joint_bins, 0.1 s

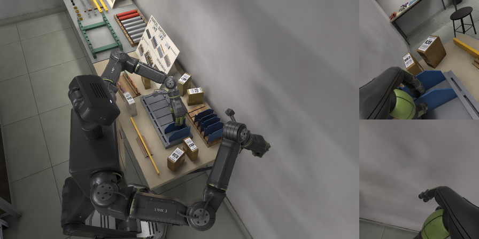R joints 88 24 -60 83 -126 96 -133, 603 -116 375, 0 0 -100, 100 0 0, 96, tips 15 -12 123, 23 106 124, 6 106 125, -10 40 66, -21 39 60. L joints 54 75 -72 107 114 -53 -59, 378 271 113, -7 -8 -99, -27 96 -6, 16, tips 15 -31 124, 24 -62 125, 6 -62 125, -10 -40 61, -22 -40 55. Torso joints 452. Base. Camera 202 -584 1326, 13 58 -81, 98 -21 1

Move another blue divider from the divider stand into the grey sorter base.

128 128 128 128 128 128 128 255 128 128 128 128 128 128 128 128 128 128 128 128 128 128 128 128 132 128 133 121 139 148 43 128 128 128 128 128 128 128 128 128 128 128 128 128 127 129 128 128 128 128
